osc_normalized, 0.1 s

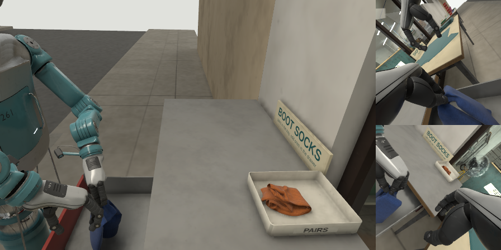R 420 -325 951, 0 0 -100, 97 26 0, 51, tips 15 14 124, 21 80 125, 4 80 125. L 416 -180 866, 10 -19 -98, -48 85 -21, 0, tips 16 -37 126, 17 -52 126, 5 -46 124. Base. Camera 646 -690 1401, 4 88 -47, 100 -3 2

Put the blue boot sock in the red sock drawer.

[0.000, 0.000, 0.000, 0.000, 0.000, 0.000, -0.05, 0.000, 0.000, 0.000, 0.000, 0.000, 0.000, 0.000, 0.000, 0.000, 0.000, 0.058, -0.094, 0.022, 0.014, 0.001, 1.00, 0.000, 0.000, 0.000, 0.000, 0.000, 0.000, 0.000, 0.000, 0.000, 0.000, 0.000, 0.000]
